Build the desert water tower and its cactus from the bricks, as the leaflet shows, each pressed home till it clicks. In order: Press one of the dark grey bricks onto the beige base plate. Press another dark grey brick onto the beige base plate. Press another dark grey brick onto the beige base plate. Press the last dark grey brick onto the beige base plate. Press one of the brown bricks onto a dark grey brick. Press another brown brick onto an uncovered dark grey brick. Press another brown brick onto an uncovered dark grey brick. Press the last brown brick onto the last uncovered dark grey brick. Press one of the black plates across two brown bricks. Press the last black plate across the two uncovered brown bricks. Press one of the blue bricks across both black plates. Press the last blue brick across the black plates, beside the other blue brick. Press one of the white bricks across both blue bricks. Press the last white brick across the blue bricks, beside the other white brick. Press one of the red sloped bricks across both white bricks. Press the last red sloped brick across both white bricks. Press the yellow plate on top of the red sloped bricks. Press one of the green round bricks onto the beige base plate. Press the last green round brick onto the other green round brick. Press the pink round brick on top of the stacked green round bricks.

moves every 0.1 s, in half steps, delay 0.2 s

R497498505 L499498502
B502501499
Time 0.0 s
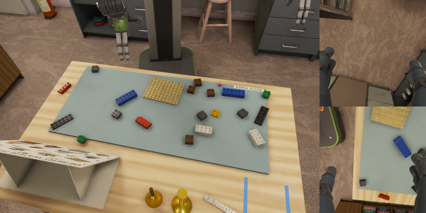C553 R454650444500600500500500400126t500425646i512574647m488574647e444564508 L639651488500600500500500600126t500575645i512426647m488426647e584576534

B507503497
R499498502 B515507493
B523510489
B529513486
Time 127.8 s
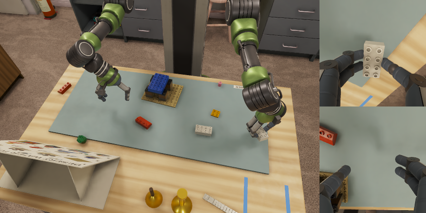C553 R442680399500600500401500512078t500452645i512547646m488547646e449624484 L578686358500600500596500526025t500521644i512479647m488479646e563616439

Re498548492 Le500550500
Re497542490 L501500502e499546498
Re497536490 Le499538498
Re498530492 Le499532496
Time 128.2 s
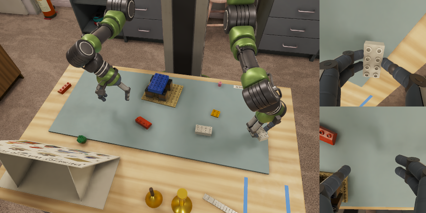C553 R442680399500600500401500512078t500452645i512547646m488547646e449633484 L578685358500600500596500526025t500521644i512479647m488479646e563626440

Lt500470486m500528488
Re498516494 Le499516496
hold
hold
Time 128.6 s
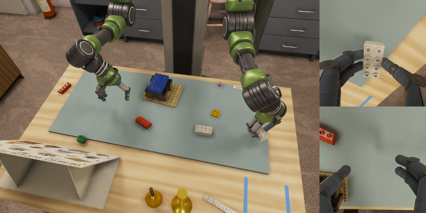C553 R442680399500600500401500512078t500452645i512547646m488547646e448638483 L579686358500600500596500526025t500521644i512479647m488479646e563631440

hold
hold
L486496510500508500500
L471492523500520500500
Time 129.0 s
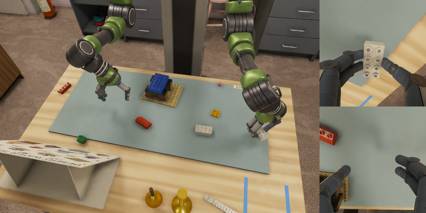C553 R442679399500600500401500512078t500452645i512547646m488547646e448640483 L579686358500600500596500526025t500521644i512479647m488479646e563633440

L444486542500538500500
R499500502 L422480559498554501500
L403476573499566502500
L394474580501572502500
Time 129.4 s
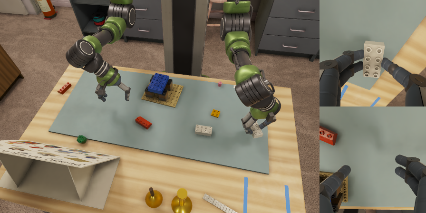C553 R442680399500600500401500512078t500452645i512547646m488547646e448640483 L573684362500600500599500513025t500521644i512479647m488479646e562635444

L393474582501574502500
L391476581501574502500
L391478581501574502500
L391480583502576501500
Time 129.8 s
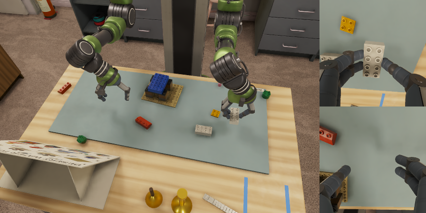C553 R442680399500600500401500512078t500452645i512547646m488547646e448640483 L555680375499600500596501472025t500521644i512479647m488479646e559641460

L391480583502576501500
L391482583502576501500
L391482581502576501500
L391484581502576501500
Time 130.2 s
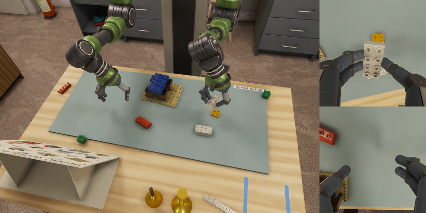C553 R442680399500600500401500512078t500452645i512547646m488547646e448640483 L537677388499600501575501434025t500521644i512479647m488479646e559644473

L391484581503574503500
L389486583503574503500
L389488583503576503500
L389490583501576502500
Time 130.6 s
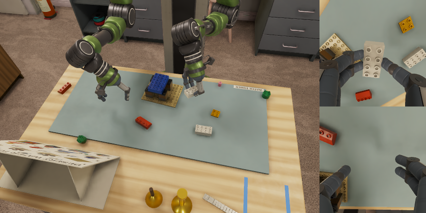C553 R442680399500600500401500512078t500452645i512547646m488547646e448640483 L519674402500600503540502408025t500521644i512479647m488479646e561645481

L391494581502576501500
L394498580502572501500
L404504570502564501500
L421512557502554501500
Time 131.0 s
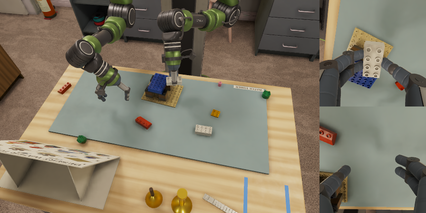C553 R442680399500600500401500512078t500452645i512547646m488547646e448640483 L498672417502600503491503400025t500521644i512479647m488479646e562645484

L447518539502536501500
L471520523501520502500
L489516512501508502500
L497508505t500471486i500528487m500528487
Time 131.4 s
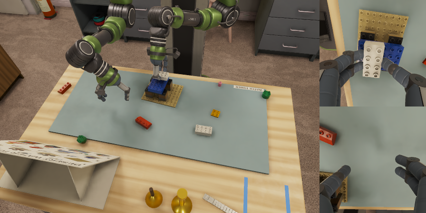C553 R442680399500600500401500512078t500452645i512547646m488547646e448640483 L487675425503600504467504406025t500521644i512479647m488479646e561645484

hold
hold
hold
hold
hold
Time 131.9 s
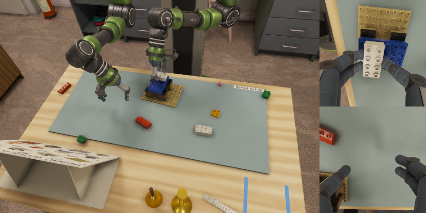C553 R442680399500600500401500512078t500452645i512547646m488547646e448640483 L487676425502600504466504406025t500521644i512479646m488479646e561645484

L502500499
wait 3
L501502504
L501504504501502502500
L501508504
L502508501
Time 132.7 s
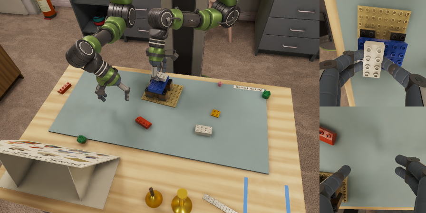C553 R442680399500600500401500512078t500452645i512547646m488547646e448640483 L487676425502600504466504406025t500521644i512479646m488479646e561645484

L505506503
hold
L501502504
L497502505
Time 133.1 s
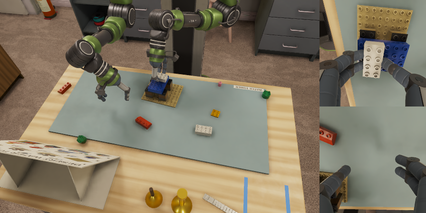C553 R442680399500600500401500512078t500452645i512547646m488547646e448640483 L487678425501600504465504406025t500521644i512479646m488479646e562645485

L496502501
L496502499
L501502498
L503502497
L504508499
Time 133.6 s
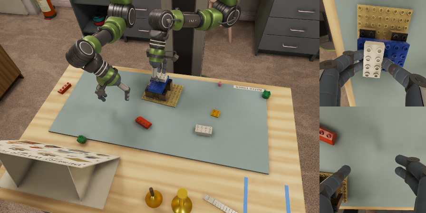C553 R442680399500600500401500512078t500452645i512547646m488547646e448640483 L487678425501600504465504406025t500521644i512479646m488479646e562645485

L505514503
L503520503
L501526502
L501530502499500498500
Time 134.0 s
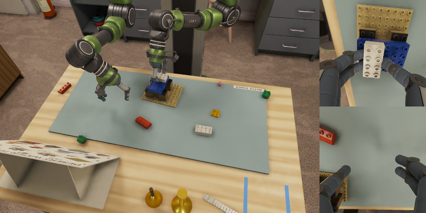C553 R442680399500600500401500512078t500452645i512547646m488547646e448639483 L487678425501600504465504406025t500521644i512480646m488480646e562645485

L502532501t500469484i500526489m500526489
L502528501503500497500
L502528501507500496500
L502528501511500495500
